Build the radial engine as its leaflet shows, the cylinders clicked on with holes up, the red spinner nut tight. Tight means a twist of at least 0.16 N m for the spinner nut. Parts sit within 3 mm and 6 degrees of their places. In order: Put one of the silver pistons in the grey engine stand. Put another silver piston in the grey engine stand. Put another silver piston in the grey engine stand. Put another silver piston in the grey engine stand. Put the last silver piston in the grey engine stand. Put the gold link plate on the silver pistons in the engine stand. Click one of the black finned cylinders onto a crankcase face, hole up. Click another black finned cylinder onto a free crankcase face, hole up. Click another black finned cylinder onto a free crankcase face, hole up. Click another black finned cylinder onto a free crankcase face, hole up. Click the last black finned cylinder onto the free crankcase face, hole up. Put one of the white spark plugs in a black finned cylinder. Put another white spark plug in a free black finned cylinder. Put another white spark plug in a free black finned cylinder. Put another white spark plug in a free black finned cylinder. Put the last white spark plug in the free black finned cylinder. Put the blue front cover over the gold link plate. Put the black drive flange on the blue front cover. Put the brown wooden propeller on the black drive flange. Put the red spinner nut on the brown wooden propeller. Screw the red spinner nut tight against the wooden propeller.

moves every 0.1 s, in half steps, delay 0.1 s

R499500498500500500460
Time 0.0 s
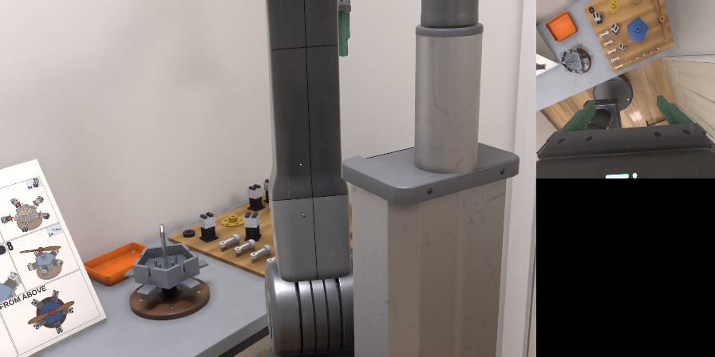C519 R516550536500600500588500547110e508502445

R495512498500500500460
R488534496500500500460
R480562490
R471588489500500500460
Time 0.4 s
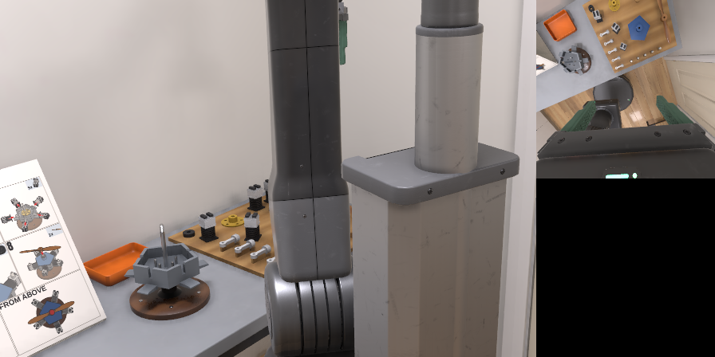C519 R515555536500600500588500547098e508502444

R466604487500500500460
R468606488500500500460
R475590490
R482568492
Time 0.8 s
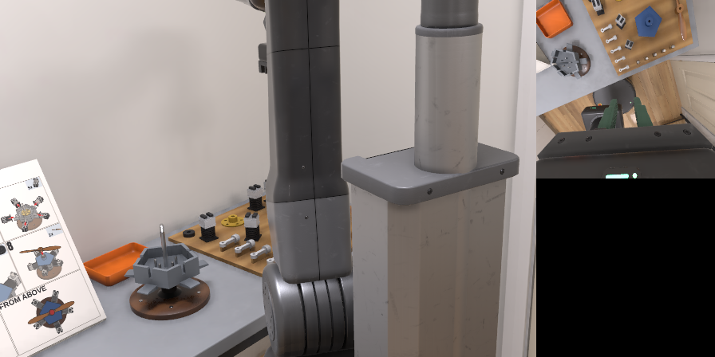C519 R509574534500600499588500547028e508502442

R490542495
hold
hold
hold
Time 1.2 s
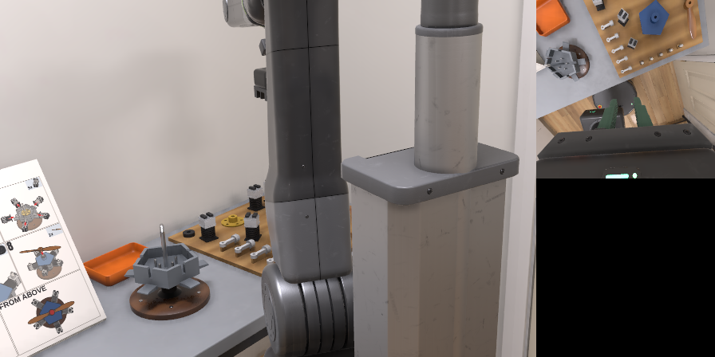C519 R506584533500600499588500547029e508502444

R499500498
hold
B500499501
B500495507
B499486517
B499476530
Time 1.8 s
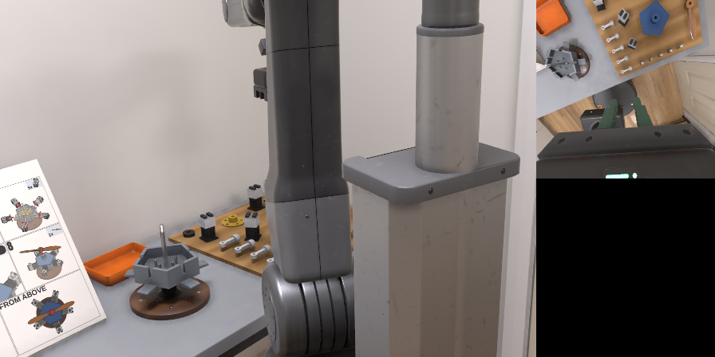C519 R506584533500600500588500548029e509502444

B499467541
B499460551
B498453560
B499447568
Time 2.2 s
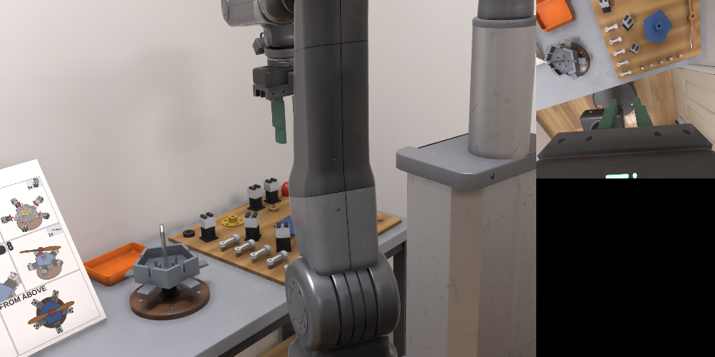C519 R505584537500600500582500558029e518502449

B499442573
B500439577
B500438579
B500438579
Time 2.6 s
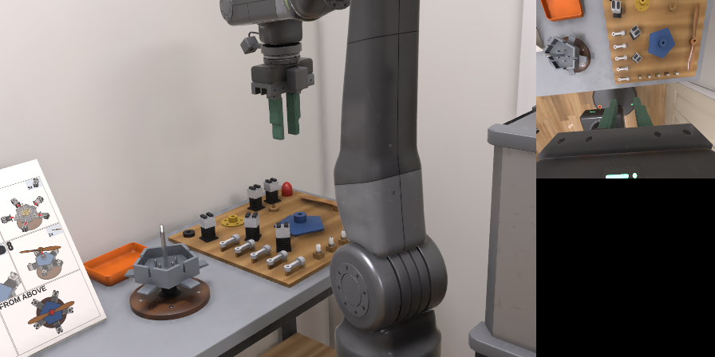C519 R503584544500600500568500574029e535502461

B500440576
B500443572
B499447567
B499453560
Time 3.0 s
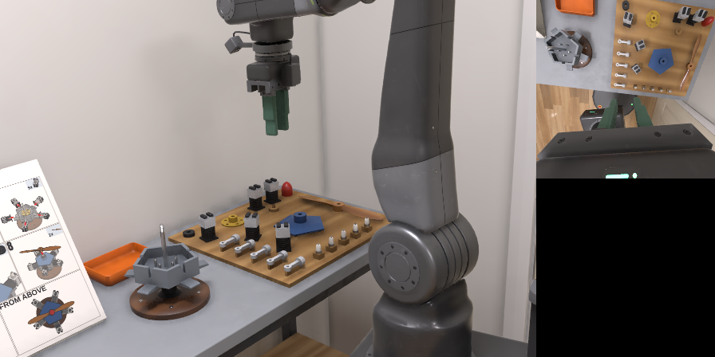C519 R499584551500600500549500587029e548502477

B499460551
B499468541
B499477530
B499486518
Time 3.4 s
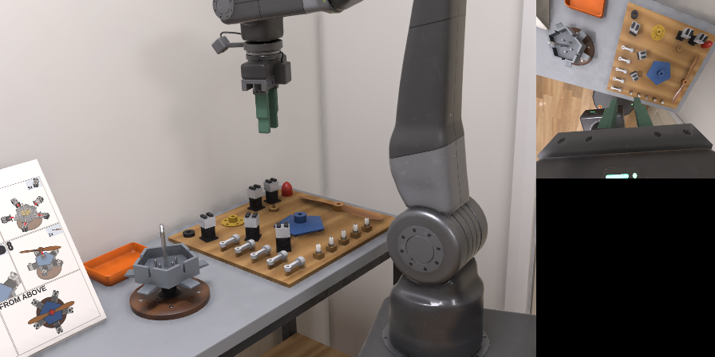C519 R496584556500600500535500594029e556502490

hold
hold
hold
hold
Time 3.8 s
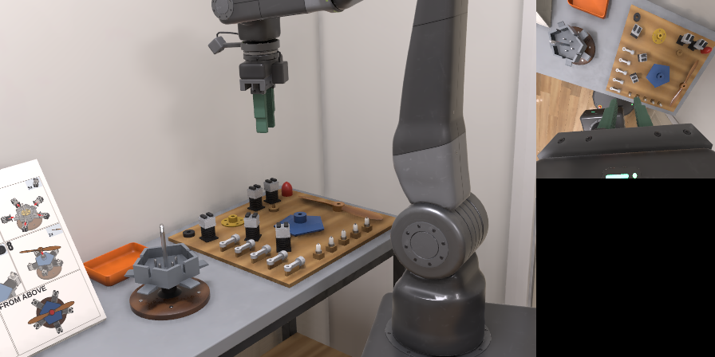C519 R495584556500600500532500595029e557502493

R505512496500514500500
R508528493500532500500
R514548486500556500500
R519564482500576500500
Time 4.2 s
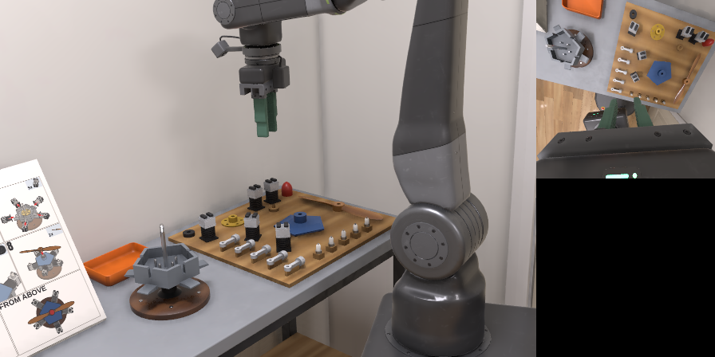C519 R495587556500600500542500591029e557502492

R522578479500590500500
R523586477500600500500
R525590476500604500500
R525590476502604499500
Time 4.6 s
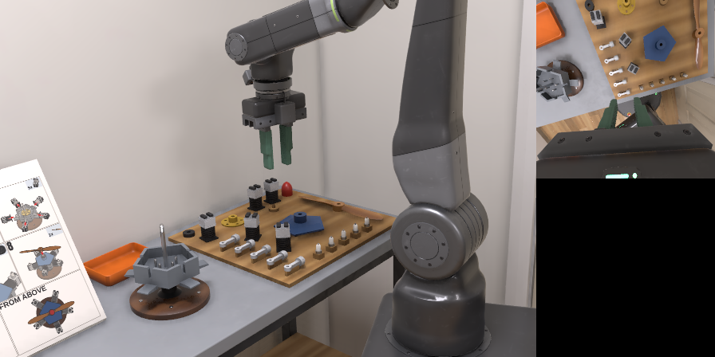C519 R500603551500600499588500547029e557502493

R526590478502604499500
R526592478501602502500
R522588479501594502500
R520580480500582500500
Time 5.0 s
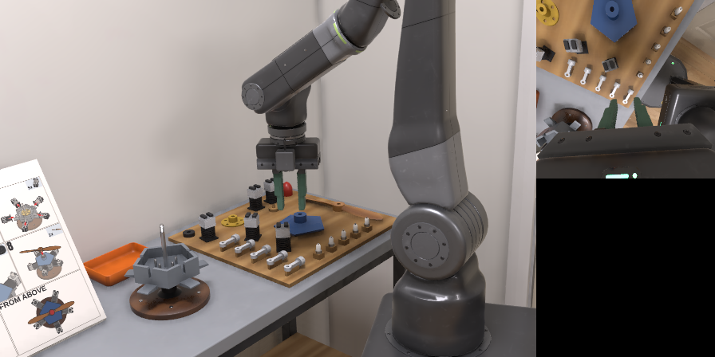C519 R505623547500600500596500473029e551503496

R514562486500558500500
R510542492500536500500
R503520497
R501506497500504500500
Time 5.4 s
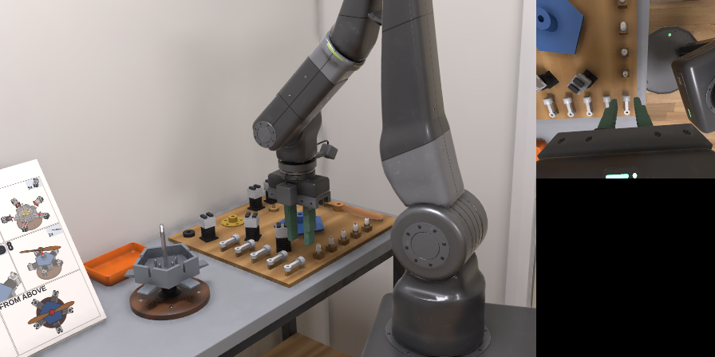C519 R508637544500600500575500433029e543504502

hold
hold
R500518500501500502500
R500536500
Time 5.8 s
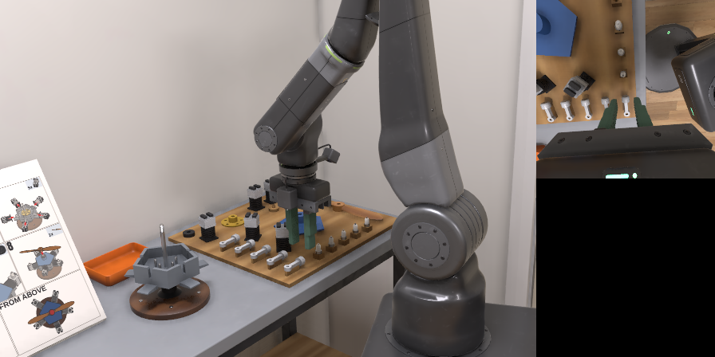C519 R508638544500600500573500432029e542504502

R500542500
R499536498500500500471
R499522498
hold
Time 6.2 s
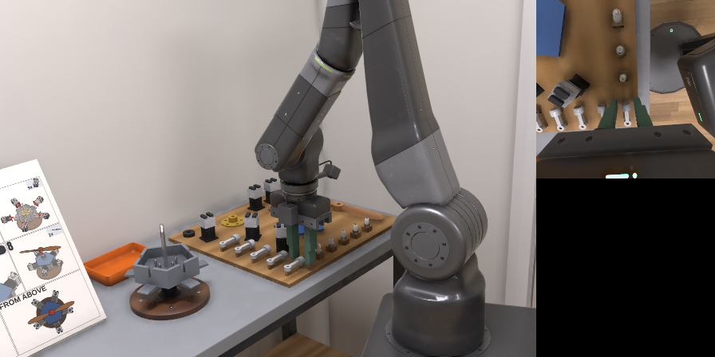C519 R508646544500600500573500432029e535506507

hold
hold
hold
R502496499
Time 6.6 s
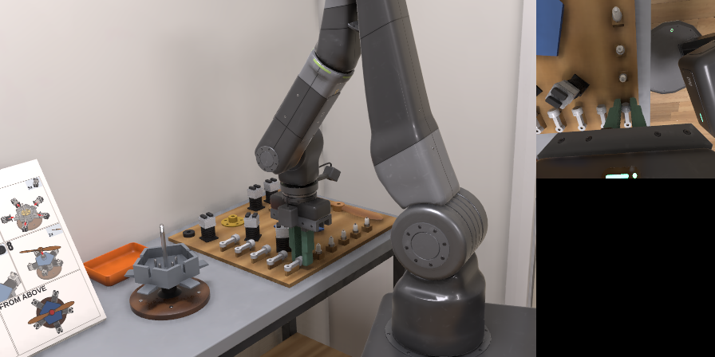C519 R508647543500600500573500432016e534507508

R500486500
R500468500
R497438499502496499500
R494410496502490499500
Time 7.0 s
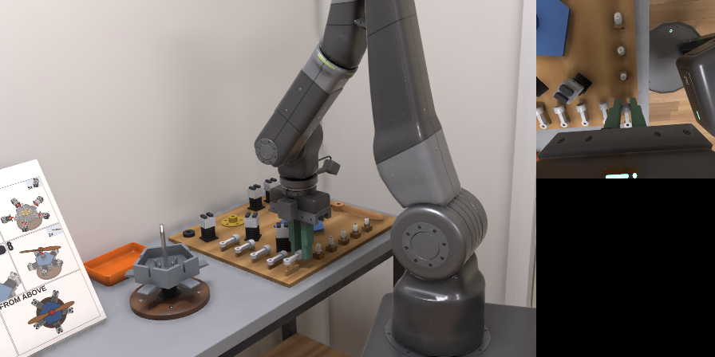C519 R508642544500600500573500432016e537506506

R485396488500476500500
R472394482497458499500
R453406475499432498500
R437424467500408500500
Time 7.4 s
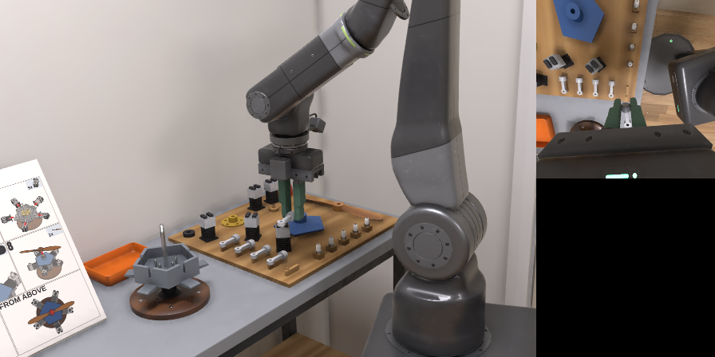C519 R504620541500600500587500451016e554502494

R429450464500396500500
R426474461497392499500
R424494461497390499500
R424506461500390500500
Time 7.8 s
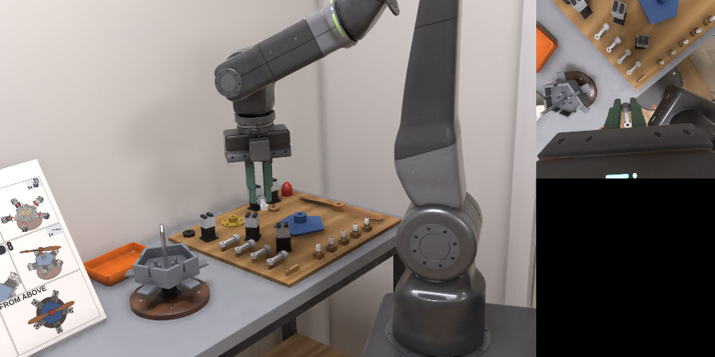C519 R489611533500600500597500526016e556502492

R426512461500392500500
R428514460498392501500
R429516462498390501500
R427516463499390503500
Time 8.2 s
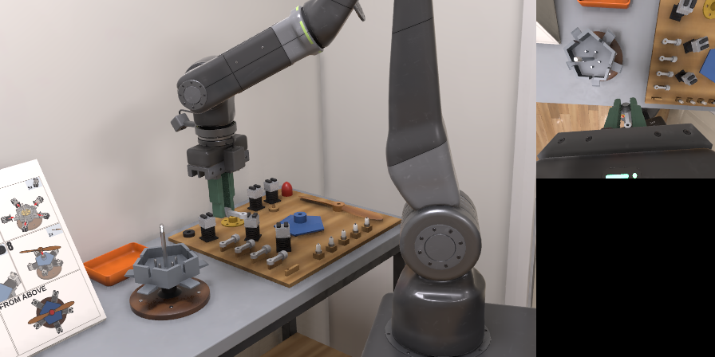C519 R473614525501600500548500588016e544503494

R426516461501392502500
R426518461500392500500
R429522462500390500500
R429528462498392501500
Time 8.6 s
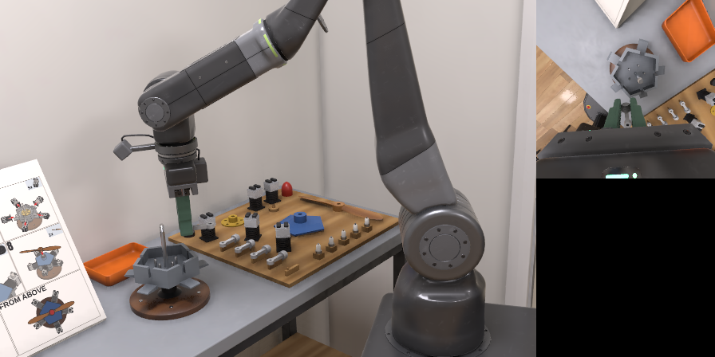C519 R459617518500600500479500598016e531506494

R434534464499398503500
R440538469501408502500
R460540478501436502500
R478536487500464500500
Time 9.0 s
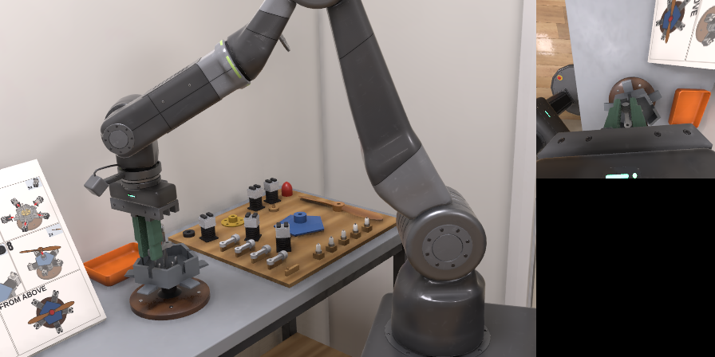C519 R443625510500600501415500552016e517511492

R492520495498484501500
R499506498
hold
hold
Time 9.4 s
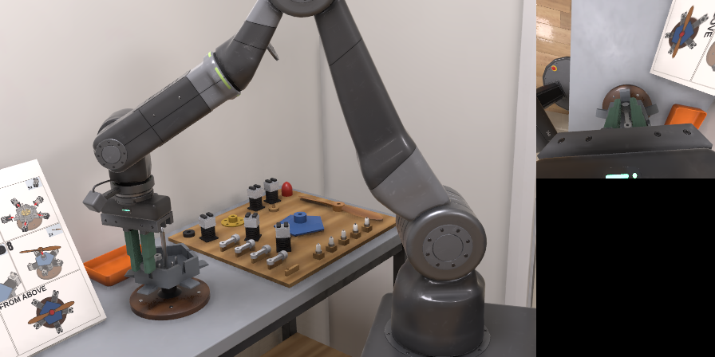C519 R441629509500600500409500542016e512514491

hold
hold
R503498501
R504496501
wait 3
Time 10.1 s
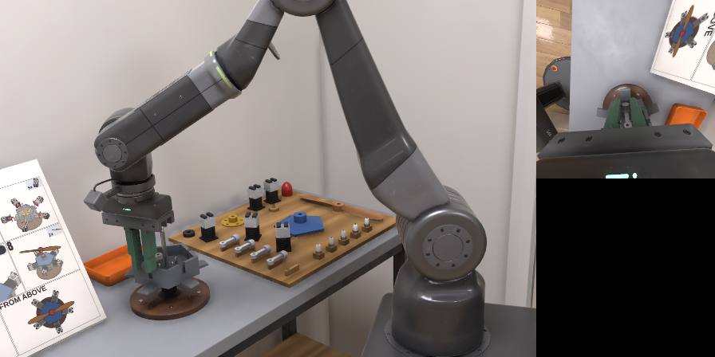C519 R441629509500600500410500543016e512513491

R502508499
R503516501499500503500
R501520502
R501518502
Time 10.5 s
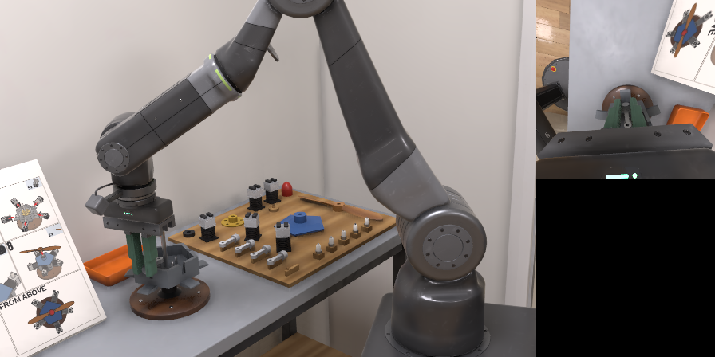C519 R441631509499600499410499543016e511514491

R502518499
R502518499
R502512499
hold
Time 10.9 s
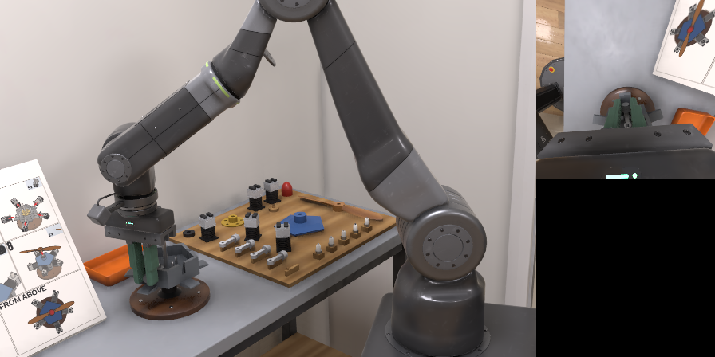C519 R441636509499600499410499543016e509515492

hold
R503500501500500500514
R503500501500500500510
hold
R502500499
hold
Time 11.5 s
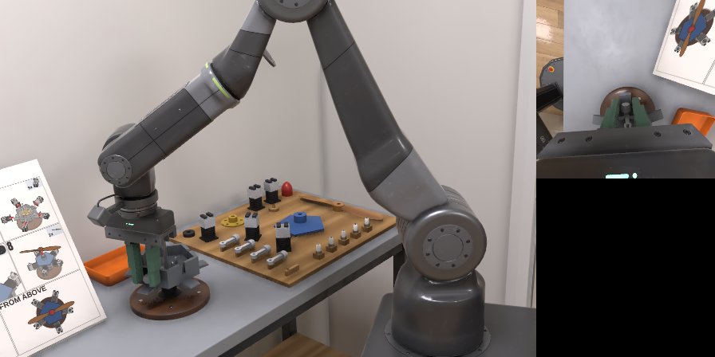C519 R441636509499600499410499543030e509515492

hold
R502484499
R503456501
R508422504500502500503
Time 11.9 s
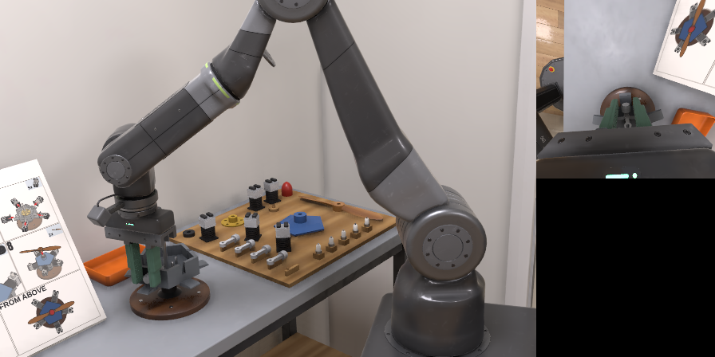C519 R441635509499600499410499543026e509515491

R517398511
R537402527500506500500
R566424546500510500500
R586460562499512498500
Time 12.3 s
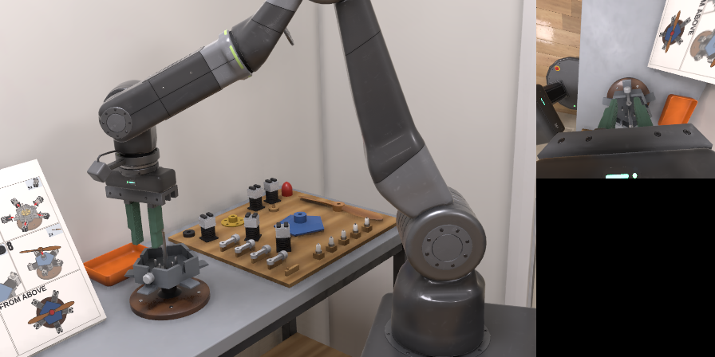C519 R445616511499600499411499545029e522509492

R595494568501514497500
R597522569502514499500
R597534567502514499500
R594540566502514499500
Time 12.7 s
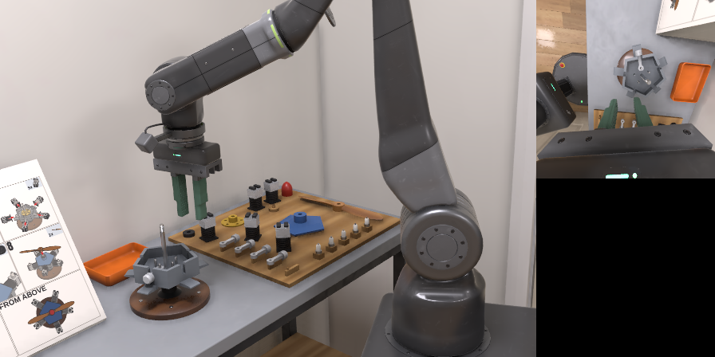C519 R464613525499600500415499553029e537505495

R591542565501514497500
R589542564499514498500
R586546562502514499500
R581550558502512499500
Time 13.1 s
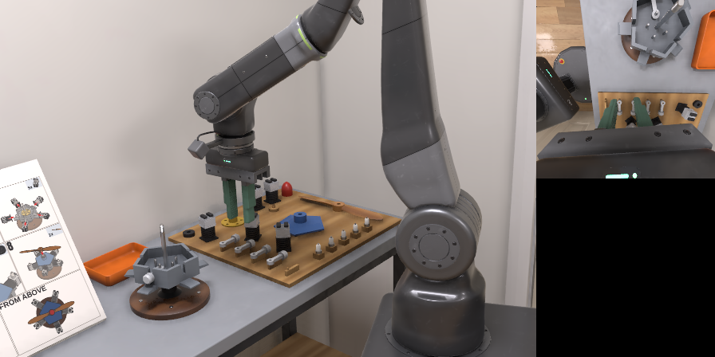C519 R483622539499600499421500562029e542504498

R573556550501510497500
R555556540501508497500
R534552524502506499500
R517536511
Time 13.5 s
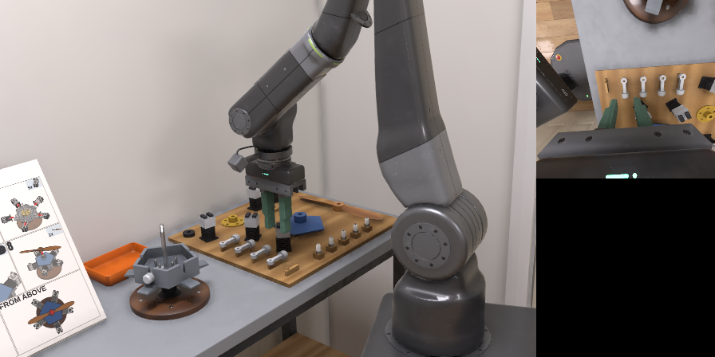C519 R499633550500600500426500568029e539505504

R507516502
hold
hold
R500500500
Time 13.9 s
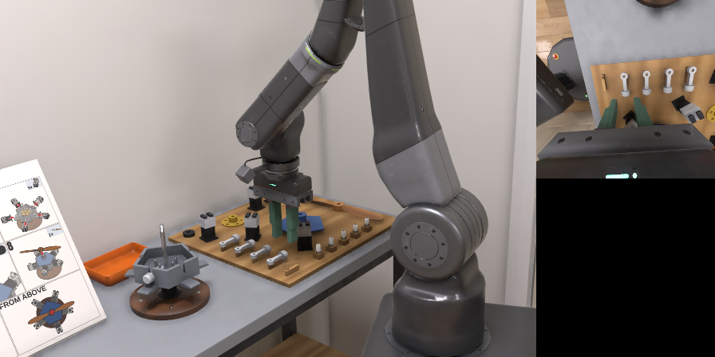C519 R501638551500600500427500568029e536506507

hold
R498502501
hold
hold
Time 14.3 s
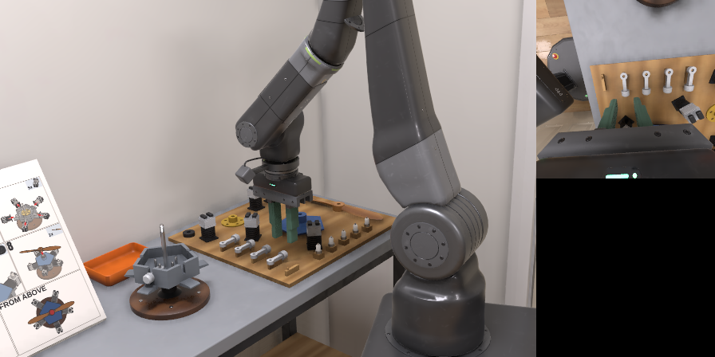C519 R501638551500600500427500568029e536506507

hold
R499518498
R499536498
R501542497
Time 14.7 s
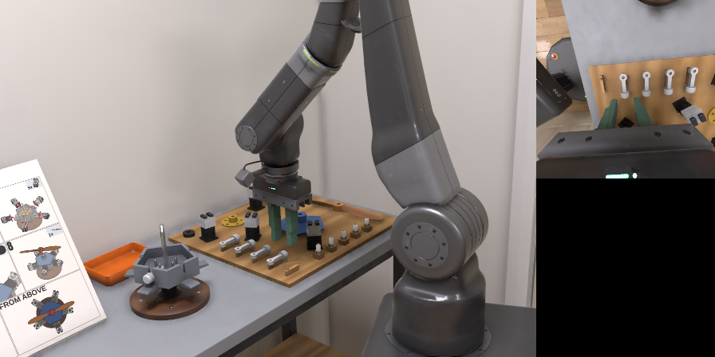C519 R500641551500600500427500568029e535507508

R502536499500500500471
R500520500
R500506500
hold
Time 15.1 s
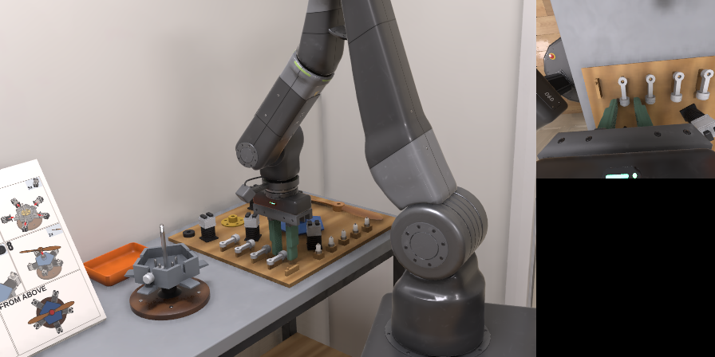C519 R500647551500600500427500568029e528509512

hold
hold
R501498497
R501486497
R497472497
